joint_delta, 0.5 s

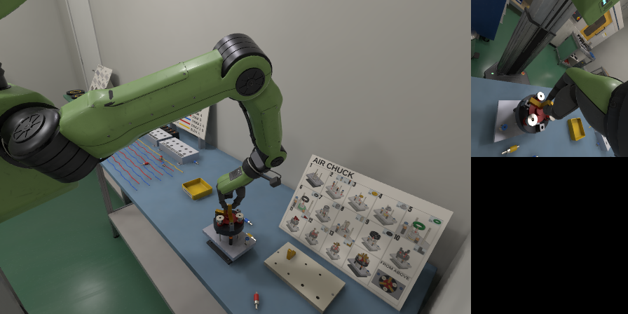R joints -55 140 95 57 18, 415 -294 186, 13 13 -98, -65 76 1, 1, tips 14 34 124, 16 56 126, 6 45 63, -10 43 56. Torso joints 791. Base. Camera -98 -631 678, 75 47 -47, 54 -84 3

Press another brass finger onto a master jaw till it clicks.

R499500497502500499t503511496i502488496m500500500r500500500 B500500500
